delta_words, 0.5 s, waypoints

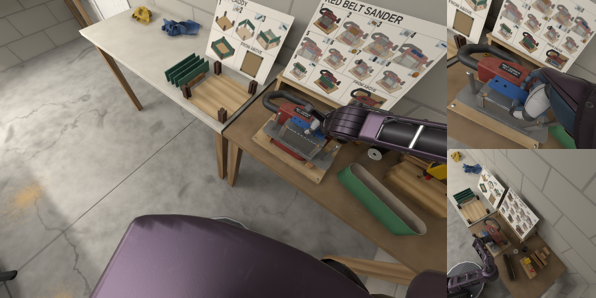R 278 455 324, -24 96 15, 67 5 74, 12, tips 18 23 91, 18 57 92, 5 38 53, -9 36 47, -18 35 43. Base. Head 19 61. Camera 627, 0 88 48, 100 0 0

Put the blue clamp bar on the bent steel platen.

R down 4 tipaway 1 ccw 1 tipright 1 close 12t502516493i500484491m500500500r500500500l501499501 B500500500
